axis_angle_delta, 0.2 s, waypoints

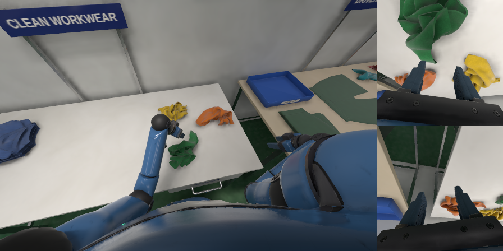R 334 -543 974, 50 9 -86, -34 93 -11, 56. L 499 -37 973, 27 -30 -92, 68 73 -3, 56. Base. Head -12 55. Camera 101 -15 1617, 56 -12 -82, -21 -98 0

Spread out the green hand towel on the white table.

right position: 0.0 0.5 -0.1; rotation: 0.41 0.61 -0.68 1.8
left position: -0.2 0.1 -0.2; rotation: 0.28 -0.06 -0.96 4.4
base: 0.0 0.0 0.0
